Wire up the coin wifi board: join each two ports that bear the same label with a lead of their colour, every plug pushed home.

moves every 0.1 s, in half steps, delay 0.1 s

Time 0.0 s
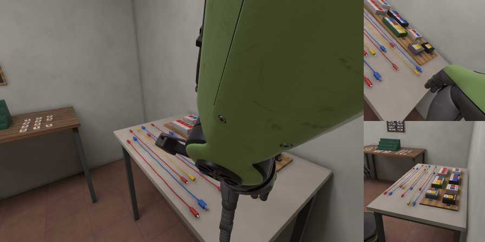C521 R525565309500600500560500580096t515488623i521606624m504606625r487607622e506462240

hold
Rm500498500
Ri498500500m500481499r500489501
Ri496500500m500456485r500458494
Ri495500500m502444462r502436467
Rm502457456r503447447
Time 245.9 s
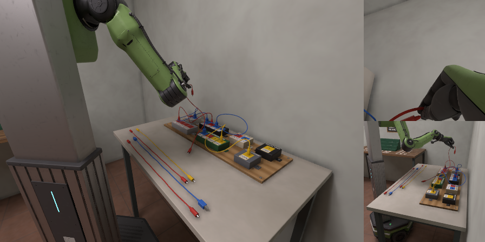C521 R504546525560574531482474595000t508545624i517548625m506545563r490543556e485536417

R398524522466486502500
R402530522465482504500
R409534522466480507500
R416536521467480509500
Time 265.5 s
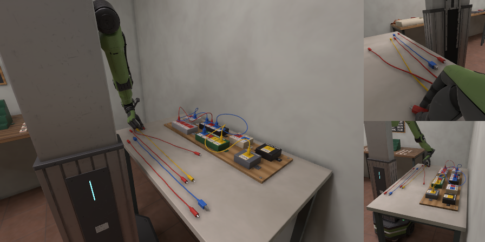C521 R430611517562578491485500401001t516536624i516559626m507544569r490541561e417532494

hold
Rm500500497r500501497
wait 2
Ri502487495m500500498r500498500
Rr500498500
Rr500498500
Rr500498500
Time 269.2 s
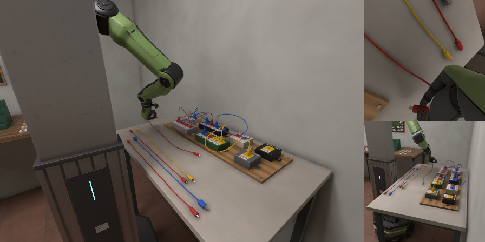C521 R452593523535547581426567493000t515539623i517562627m507544564r490538558e493514440

R497472501496486548500
R496478509495490531500
hold
hold
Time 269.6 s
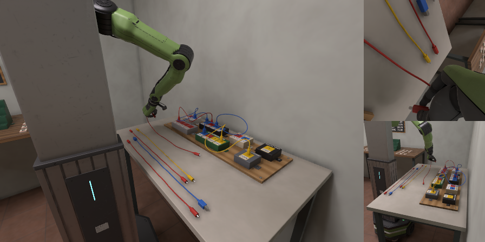C521 R451590522515556581411544486000t515539623i517562627m507544564r490538558e501502448

hold
hold
hold
B498500494
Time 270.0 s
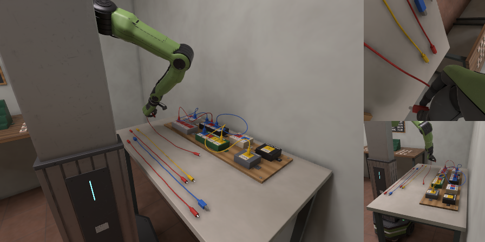C521 R451590522515556581411544487000t515539623i517562627m507544564r490538558e501502448

B492500479
B485501459
B479501444
B477501437
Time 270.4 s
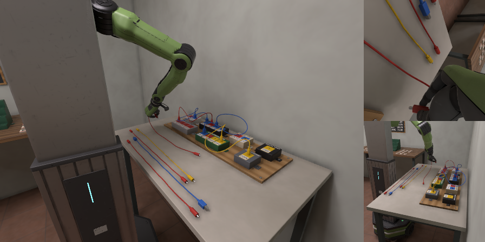C521 R458590517520556580411544492000t515539623i517562627m507544564r490538558e504502439

R502500496 B477501437
B479501444
R497500503500500500500 B484501458
R497500503 B491500476
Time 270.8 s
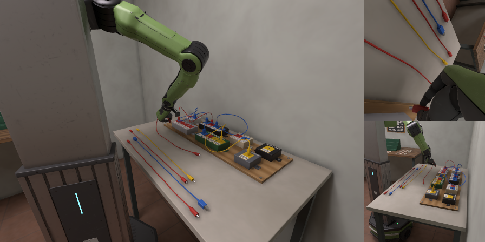C521 R482590492535556575410544509000t515539623i517562627m507544564r490538558e512502406

hold
R498500505
hold
hold
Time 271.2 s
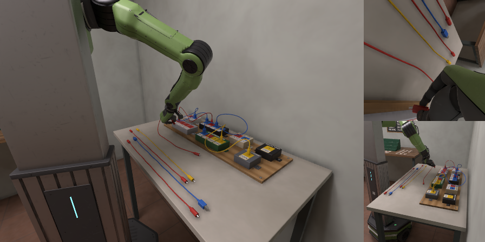C521 R485590489537556574411544512000t515539623i517562627m507544564r490538558e512502404

hold
hold
hold
hold
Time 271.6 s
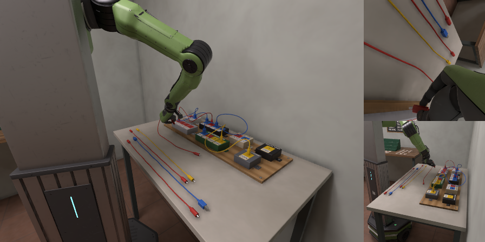C521 R485590489537556574411544512000t515539623i517562627m507544564r490538558e512502404

R492484514501494512500
R483466527503486523500
R487450547502480529500
R500446564500478533500
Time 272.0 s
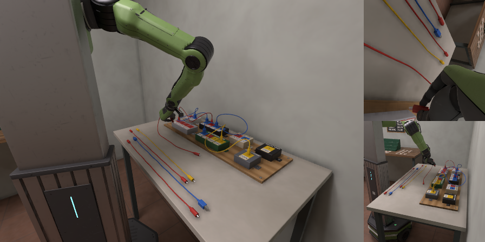C521 R483587492529558576407536508000t515539623i517562627m507544564r490538558e515498408

R528456563499482532500
R557470548497486527500
R585486525496496523500
R597502504500508520500
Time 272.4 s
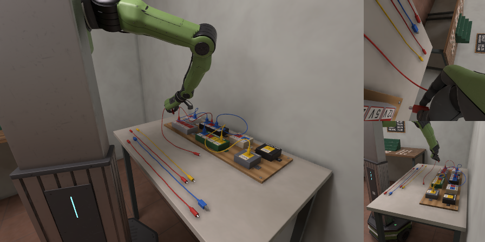C521 R489577505503563577401513494000t515539623i517562627m507544564r490538558e521486426

R586530484505524518500
R562554475510536516500
R528566482511542514500
R503564493508538510500
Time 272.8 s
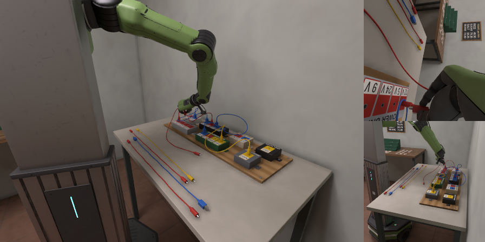C521 R505583502508562578400501509000t515539623i517562627m507544564r490538558e518495419

R496540500505524504500
R497516503
hold
hold
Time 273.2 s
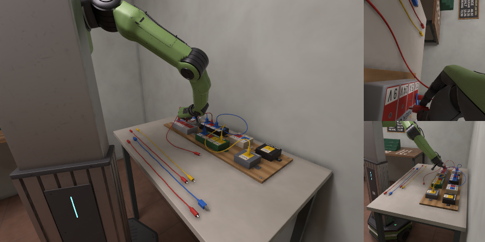C521 R506592502519559578404495527000t515539623i517562627m507544564r490538558e511508413

hold
hold
hold
hold
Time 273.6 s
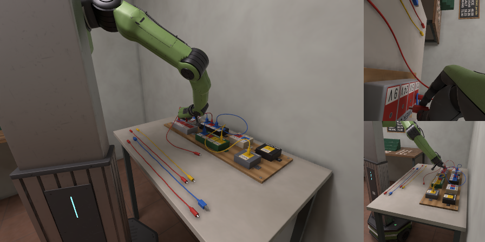C521 R506592502519559578404495527000t515539623i517562627m507544564r490538558e511508413

hold
R497506501499504502500
R497512503499508502500
hold
hold
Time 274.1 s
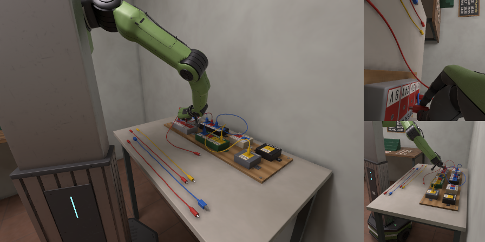C521 R506593502521559578405495530000t515539623i517562627m507544564r490538558e510509413

R500500500
hold
hold
R498502499500502500500
R500504500
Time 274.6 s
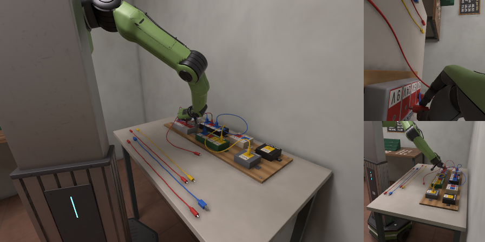C521 R506593502522559577405495531000t515539623i517562627m507544564r490538558e509510412

R500506500500504500500
R498508499500504500500
R498508499500504500500
R500506500
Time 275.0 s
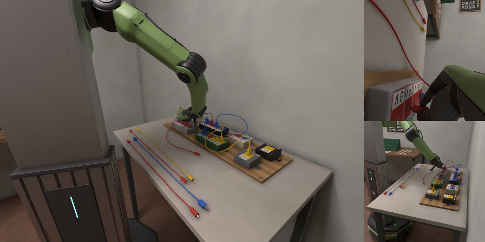C521 R506595502524559577406495533000t515539623i517562627m507544564r490538558e508511412

R501506498500502500500
R501506498500502500500
R503506499500502500500
R503508499498504499500
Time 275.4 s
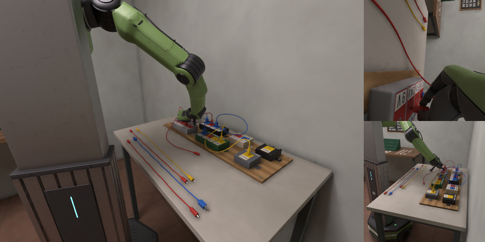C521 R506596502525559577406494534000t514540623i517562627m507544564r490538558e507512412

hold
hold
R503504497500500500500
hold
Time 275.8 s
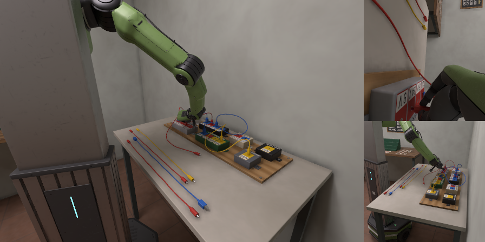C521 R506596502526559576407495535000t513540623i516563627m507544564r490538558e507513412

hold
R503500499t503508497i501490497
R501498498497498501500t501503499i500497499
R501498498t500499500i500501500
R500498500t500498500i500502500
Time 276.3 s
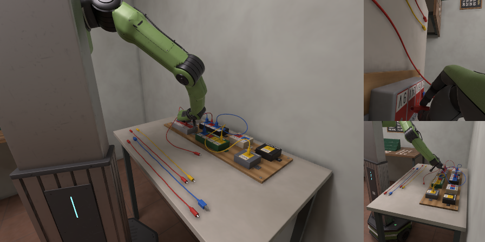C521 R506596502525560576406494535000t514540623i516564627m507544564r490538558e507512412

R499492502498498499500t500496500i500503500
R498484505495496498500t500496500i500504499
R497482507493496497500t500492501i499505499m500499505r500501504
R495482506493496497500t501492502i499502499m500499507r500501505
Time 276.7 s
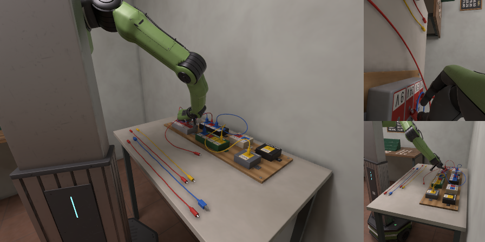C521 R506594502524561575406496533005t513536623i516567627m507544564r490538558e510509413

R494482504493496497500t501493501i499499499m500499507
R494484504495496498500t501496501m500500503r500501504
R497490503496498498500m500500502r500501503
Rt501499500m499500502
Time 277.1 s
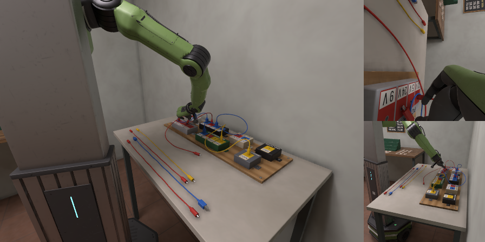C521 R505591503523564573405499531012t514529624i515568626m507543571r490539563e513505414

Ri500499500
Rm500500502
R499494497498498504500m500501502
R501464494485492524500
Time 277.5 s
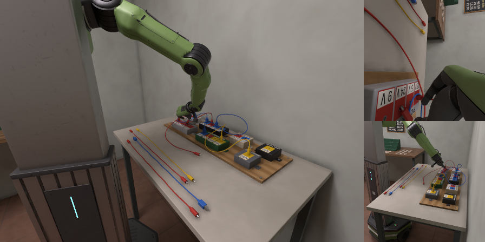C521 R504591503523565573405500531012t515528624i515567626m506543573r490540565e513504414

R503434488470486546500
R515424481457484555500
R529424469451488555500
R548426456447492549500
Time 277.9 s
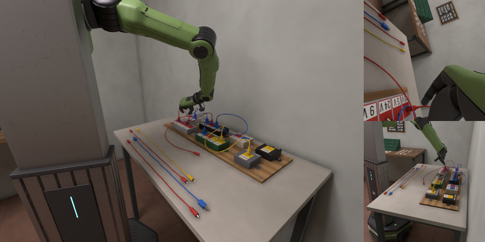C521 R506577498490585552407473525013t515528624i515567626m506544574r490540565e521486426

R565426444444496541500
R571426436445502534500
R569424430446504532500
R565422430449506530500
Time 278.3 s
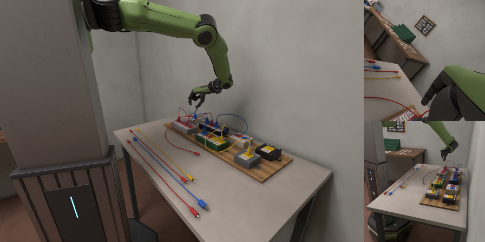C521 R519562484465592516416462539013t515528624i515567626m506544574r490540565e523478434

R558424436453508525500
R533450460471506515500
R510480483489502506500
hold
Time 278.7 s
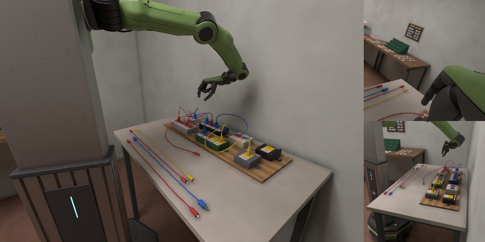C521 R527551475455589498422462550013t515528624i515567626m506544574r490540565e523476436

hold
B500500501
B500500510
B500500526
R498500504 B500500544
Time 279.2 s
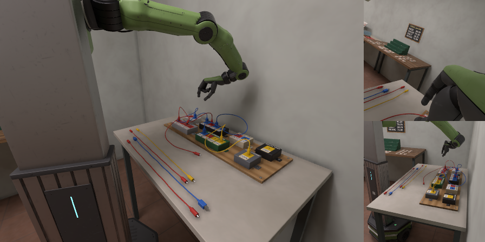C521 R526551477455589497421462549013t515528624i515567626m506544574r490540565e521476439

B500500557
R496500505 B500500565
B500500566
R498498499 B500500562
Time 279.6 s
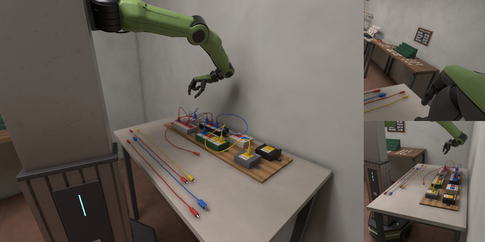C521 R512551494456589490415462537013t515528624i515567626m506544574r490540565e515476455

B500500551
B500500536
R502500496 B500500518
hold
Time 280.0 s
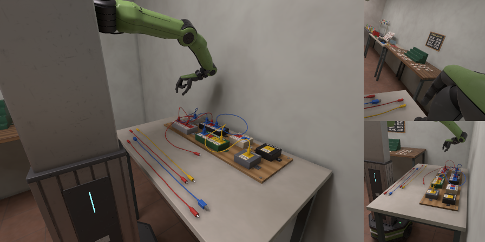C521 R496551510458589483410462523013t515528624i515567626m506544574r490540565e504476471

R504500495
hold
hold
hold
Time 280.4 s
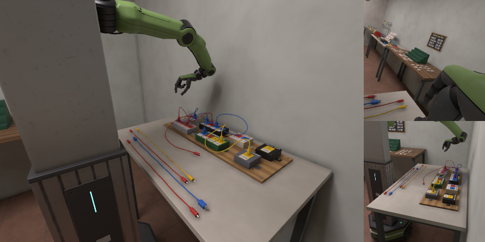C521 R495551510458589483410462523013t515528624i515567626m506544574r490540565e504476472

hold
R500504500
R501516498e500516500
R500532500e500532500
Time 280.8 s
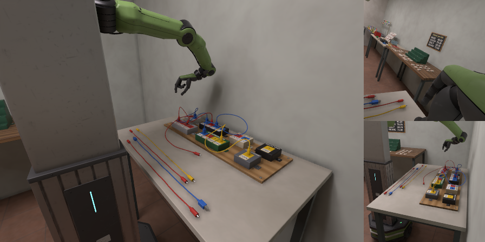C521 R495551510458589483410462523013t515528624i515567626m506544574r490540565e504476472

R500546500e500542500
R499554502e501548498
R500556500e501548498
R500552500e501546498
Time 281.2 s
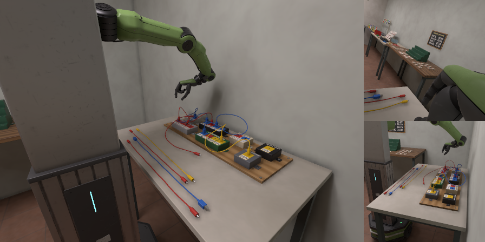C521 R495562510458590484410462523013t515528624i515567626m506544574r490540565e504487472

R502548501e500546500
R501546503e500544500
R501548503e500544500
R501548503e500544500
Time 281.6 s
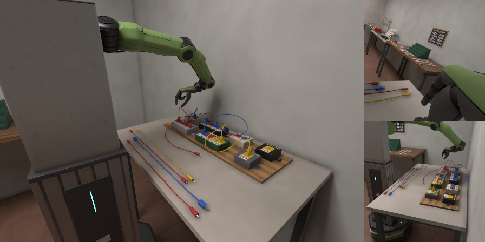C521 R495572510459590484410463523013t515528624i515567626m506544574r490540565e504497472

R502546501e500544500
R502536501e499544502
R499522502e498532504
R499508502
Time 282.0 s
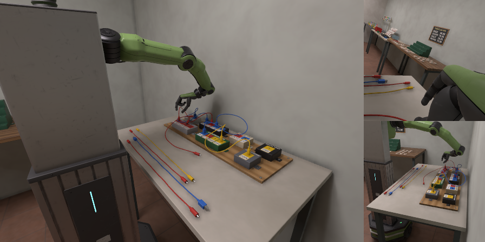C521 R495580510458589484410462523013t515528624i515567626m506544574r490540565e504504472

hold
hold
hold
hold
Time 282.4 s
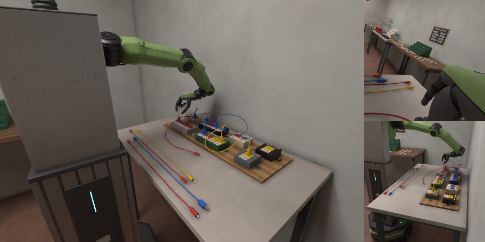C521 R495581510458589483410462523013t515528624i515567626m506544574r490540565e504506472

R497480507498498505500
R501464512498500510500
R529468498502508510500
R558490478506518507500
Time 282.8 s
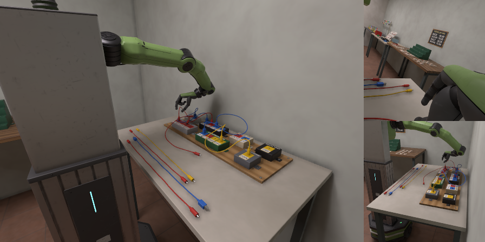C521 R496576512454587483412459523013t515528624i515567626m506544574r490540565e504507472

R567520473508522493500
R558546483506520476500
R531556494499510469500
R504554500494502471500
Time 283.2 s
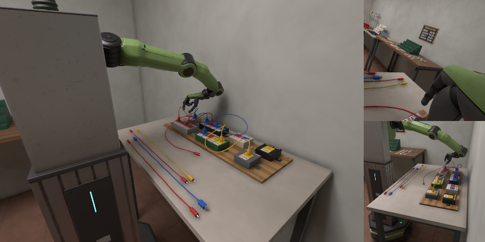C521 R508580508458590493414462533013t515528624i515567626m506544574r490540565e505511467

R497532503496500480500
R500512500
hold
hold
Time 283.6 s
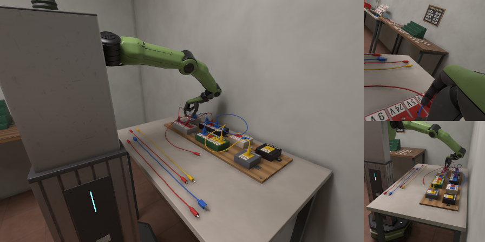C521 R509588508471595491410476535013t515528624i515567626m506544574r490540565e506508468

hold
hold
hold
R497500501
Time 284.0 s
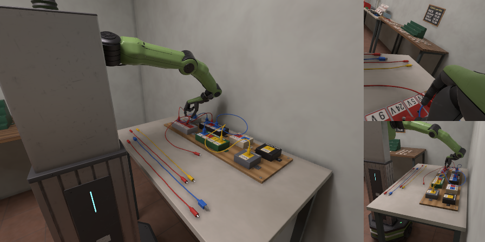C521 R509588508471595491410476535013t515528624i515567626m506544574r490540565e506508468

hold
hold
hold
R497512503502500496500
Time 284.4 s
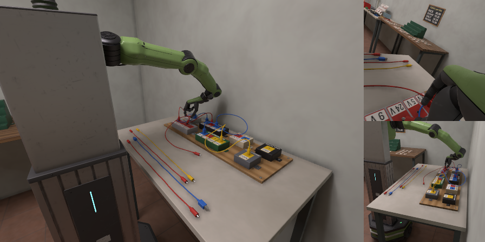C521 R509588508471595491410476535013t515528624i515567626m506544574r490540565e506508468

R491524505502500495500
R492528503503502493500
R496528500503504493500
R496524498505504494500
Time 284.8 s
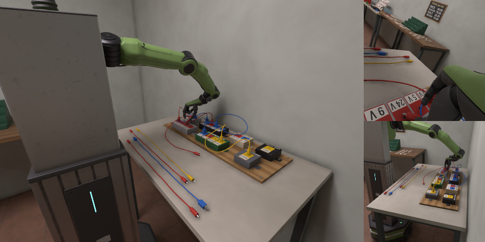C521 R508594509475597493409479535013t515528624i515567626m506544574r490540565e506509467

R497518497504504495500
R496514498502502496500
R498512499502502496500
R500508500
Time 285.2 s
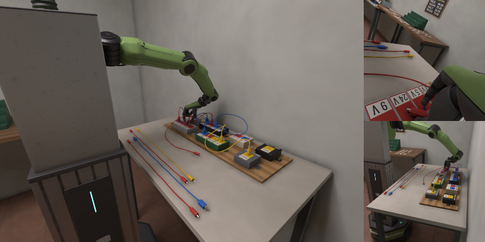C521 R507597509478597496409481537013t515528624i515567626m506544574r490540565e506509466

R500504500
hold
hold
Rt500503501i500495500
Rt500504501i500494500
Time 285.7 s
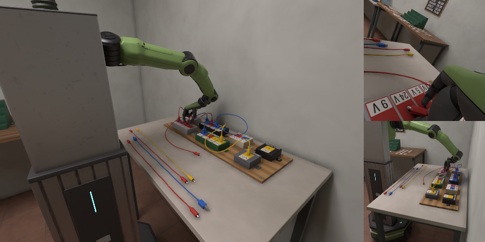C521 R507598509478597496409481537012t515528624i515567626m506544574r490540565e506509466

Rt500504500i500494500
Rt500506500i501494500
Rt500506500i501494500
Rt500505500i501494500
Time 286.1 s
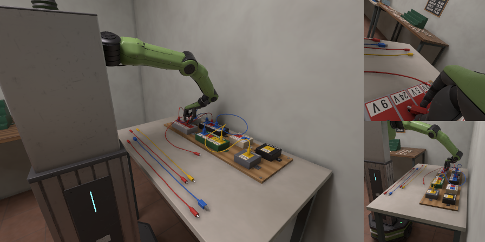C521 R508598509478597496409481537004t515533625i516560626m506544575r490540565e506509466

Rt500504498i500494498
Rt501510496i502488495m500500497r500501498
Rt502517494i503483493r500500497
Rt502518493m500500497
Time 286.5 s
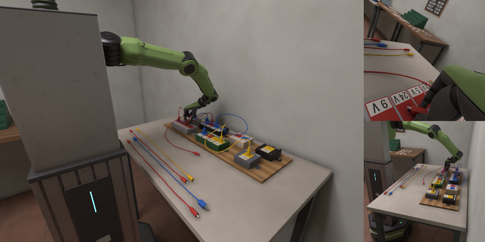C521 R508598509478597496409481537002t515533625i516557626m506544573r490540565e506509466

Rt502519494i503484494m500500497r500500497
Rm500500497r500500497
Rt502517494i502483493m500500497
Ri501482493m500500497r500501497
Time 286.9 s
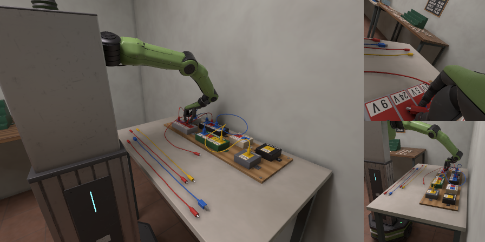C521 R508598509478597496409481537001t515535624i519558626m506544569r490540561e506509466

hold
Rm500500497r500501497
hold
Rt503516494m500500497r500501498
hold
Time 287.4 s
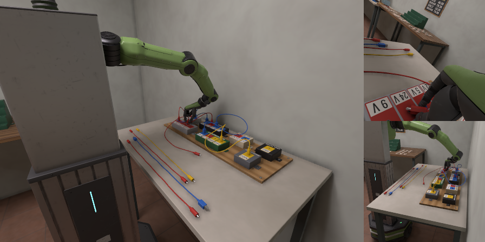C521 R508598509478597496409481537001t515535624i518558626m506544564r490542556e506509466

hold
Rm500501498r500501499
hold
hold
Rt504517495
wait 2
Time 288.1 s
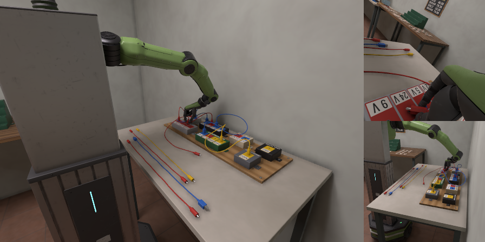C521 R508598509478597496409481537002t515535624i518558626m506545562r490543555e506509466

hold
Rt504517494r500498501
hold
hold
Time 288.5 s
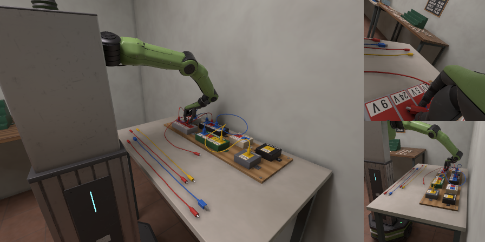C521 R508598509478597496409481537002t516535625i518558626m506545562r490541556e506509466

Rr500498501
Rt503517494
hold
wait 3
R501492498499498502500
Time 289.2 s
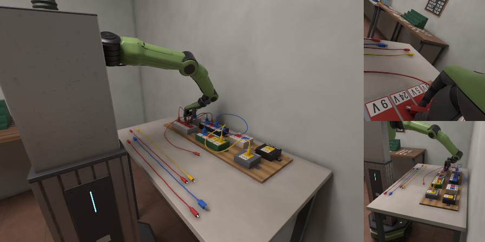C521 R508598509478597496409481537002t516535625i518558626m506545562r490540557e506509466

R500478500498496505500
R496444505498484514500
R482416510501472522500
R452418518503466528500
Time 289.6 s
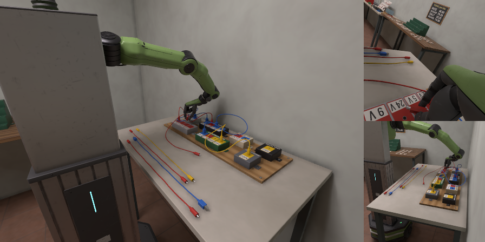C521 R506587510470595492408473527002t516535625i518558626m506545562r490540557e505507469

R421440524506464529500
R401466525508468526500
R392486519512472523500
R389504511513478519500
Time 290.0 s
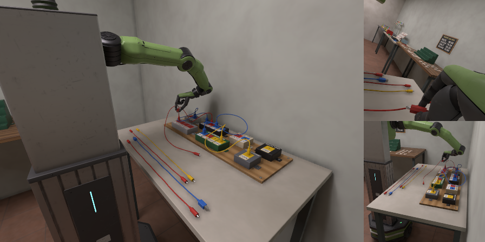C521 R490579514456589489410457506002t516535625i518558626m506545562r490540557e503504474

R390516505517482516500
R392528497521486512500
R394538491525492507500
R401550486530498502500
